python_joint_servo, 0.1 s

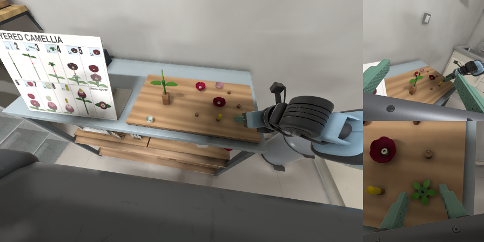R joints 92 56 -68 132 -132 78 56, 498 -200 57, 52 16 -84, 28 -96 -1, 53. L joints 33 55 51 127 -60 69 -15, 396 367 367, 64 -77 -7, -76 -64 7, 110. Torso joints 322. Base. Camera 210 9 448, 53 7 -85, 13 -99 0
right.servo_j([1.606, 0.980, -1.186, 2.296, -2.304, 1.366, 0.974])
right.gripper.move(0.053)
left.servo_j([0.570, 0.954, 0.895, 2.210, -1.053, 1.206, -0.264])
left.gripper.move(0.110)
torso.move(0.322)
base.move(0.000, 0.000, 0.000)

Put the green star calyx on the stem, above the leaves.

right.servo_j([1.590, 0.976, -1.193, 2.290, -2.325, 1.357, 0.976])
right.gripper.move(0.050)
